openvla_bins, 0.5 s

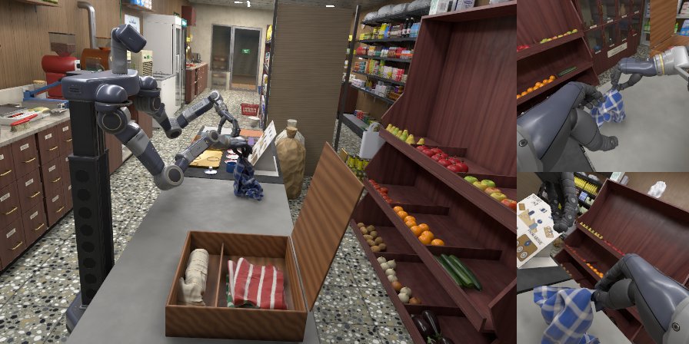R -75 -90 1794, 33 68 66, 75 -61 25, 0, tips 16 37 125, 21 49 125, 4 47 126, -12 47 122, -28 71 109. L -167 -197 1879, -17 97 -16, -94 -11 34, 70, tips 14 -4 124, 21 -89 126, 4 -89 126, -12 -90 122, -28 -91 108. Base. Camera 745, 8 -94 -33

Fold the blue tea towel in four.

129 93 93 136 123 141 0 128 128 128 128 128 128 128 128 128 128 128 128 128 127 128 126 132 124 115 117 129 187 128 128 128 128 128 128 128 128 128 128 128 128 128 128 128 128 128 128
